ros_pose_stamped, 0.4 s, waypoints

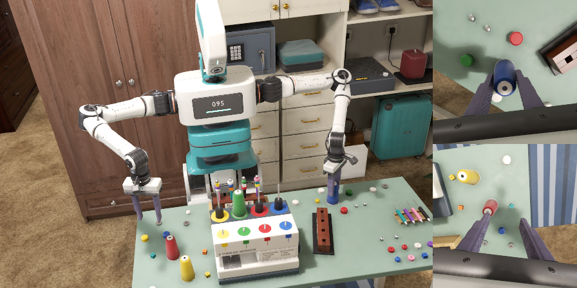R 465 -313 232, 1 0 -100, -27 -96 0, 61. L 270 460 66, 0 1 -100, 70 -72 0, 44. Base. Camera 1663 -105 1270, -84 5 -54, 11 99 -9
right_pose: {position: {x: 0.4654, y: -0.3135, z: 0.2318}, orientation: {x: 0.991, y: -0.135, z: 0.003, w: 0.001}}
right_gripper: {position: 0.0615}
left_pose: {position: {x: 0.2705, y: 0.4596, z: 0.0663}, orientation: {x: -0.926, y: -0.377, z: -0.003, w: 0.002}}
left_gripper: {position: 0.0438}
base: {forward: 0.0000, left: 0.0000, turn_left: 0.000}

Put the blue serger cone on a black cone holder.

left_pose: {position: {x: 0.2860, y: 0.4365, z: 0.1182}, orientation: {x: -0.926, y: -0.377, z: -0.003, w: 0.002}}
left_gripper: {position: 0.0360}
